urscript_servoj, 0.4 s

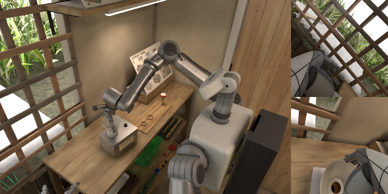R joints 126 18 -103 99 103 -73 133, 563 139 982, -15 11 -98, 81 -56 -18, 94, tips 9 -12 131, 26 102 135, 6 95 135, -12 94 131. L joints -25 43 43 135 72 -49 84, 448 517 986, 66 -72 -21, -70 -70 16, 104, tips 9 10 133, 25 -112 135, 7 -113 135, -11 -113 131. Torso joints 623. Base. Camera -96 691 1728, 51 -66 -56, -79 -61 1
servoj([2.2028, 0.3114, -1.8059, 1.7267, 1.7901, -1.2805, 2.3230]) # right
rq_move(24) # right
set_thumb([0.009, -0.012, 0.131]) # right
set_index([0.026, 0.102, 0.135]) # right
set_middle([0.006, 0.095, 0.135]) # right
set_ring([-0.012, 0.094, 0.131]) # right
servoj([-0.4444, 0.7524, 0.7436, 2.3613, 1.2542, -0.8606, 1.4576]) # left
rq_move(0) # left
set_thumb([0.009, 0.010, 0.133]) # left
set_index([0.025, -0.112, 0.135]) # left
set_middle([0.007, -0.113, 0.135]) # left
set_ring([-0.011, -0.113, 0.131]) # left
set_torso([0.623])
set_base([0.000, 0.000, 0.0000])

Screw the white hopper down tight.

servoj([2.2065, 0.3003, -1.8078, 1.7160, 1.8075, -1.2990, 2.3516]) # right
rq_move(1) # right
set_thumb([0.008, -0.018, 0.128]) # right
set_index([0.025, 0.108, 0.135]) # right
set_middle([0.006, 0.102, 0.135]) # right
set_ring([-0.012, 0.101, 0.131]) # right
servoj([-0.4453, 0.7525, 0.7451, 2.3616, 1.2561, -0.8602, 1.4568]) # left
